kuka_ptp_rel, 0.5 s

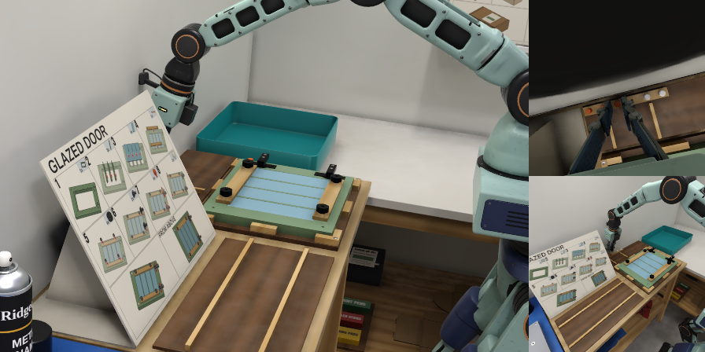R joints -6 57 -4 66 3 42 2, 738 42 908, 27 0 -96, 1 -100 0, 22. Torso joints 393. Base. Camera 198 1592 1534, 18 -92 -35, -97 -22 9

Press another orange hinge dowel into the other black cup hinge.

PTP_REL {A1 -0.21, A2 0.82, A3 -0.12, A4 -0.87, A5 -0.09, A6 0.34, A7 0.34}
